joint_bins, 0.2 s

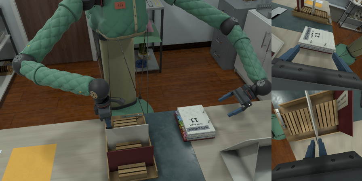R joints 51 52 -55 100 71 -92 -36, 780 -344 196, 2 9 -100, 97 -25 0, 12. L joints 58 44 -71 66 129 -79 82, 856 282 127, -23 -81 -54, -96 27 0, 110. Torso joints 779. Base. Camera 1575 -504 1012, -74 28 -62, 38 92 -3

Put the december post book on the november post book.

124 126 126 125 124 133 127 29 128 128 128 128 128 128 128 255 128 128 128 128
